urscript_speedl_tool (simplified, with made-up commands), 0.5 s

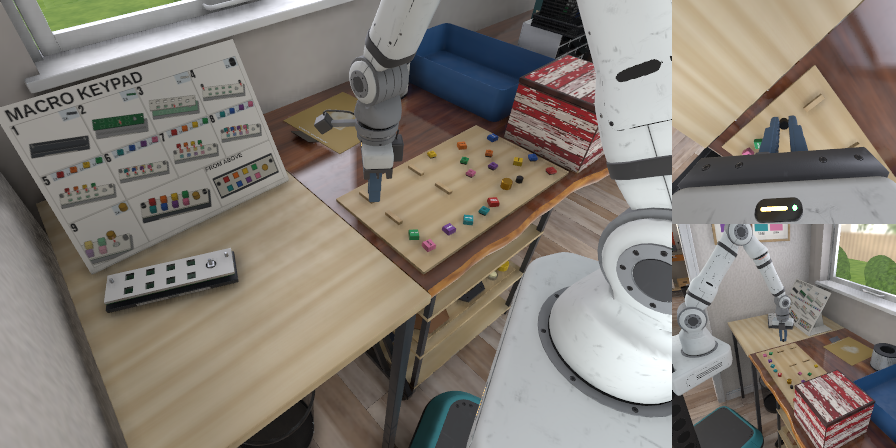R 52 506 603, 0 100 1, -1 -1 100, 13. Base. Camera 577, -3 70 72, 100 4 0

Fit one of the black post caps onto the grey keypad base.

speedl(in_tool([0.220, -0.086, 0.001, 0.00, 0.01, -0.22]), a=5)
rq_move(254)
set_base([0.000, 0.000, 0.000])
